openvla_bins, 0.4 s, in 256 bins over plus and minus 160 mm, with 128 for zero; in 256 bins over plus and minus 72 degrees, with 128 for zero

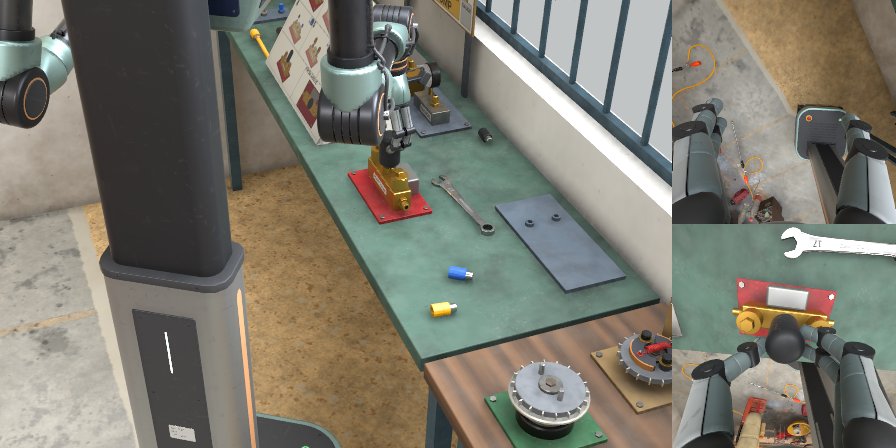R 102 -162 1774, 1 81 59, 48 51 -71, 31, tips 0 -25 144, 12 24 146, -12 23 146. L -409 -265 1809, 0 63 78, 97 20 -16, 126, tips 0 75 145, 12 -74 147, -12 -74 147. Base. Camera 1043, -1 -81 -59

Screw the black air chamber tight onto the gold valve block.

128 128 128 128 163 154 58 128 100 141 128 150 136 128 149 136 128 128 128 128 128 128 255 128 128 128 128 128 128 128 128 128 128 128 128
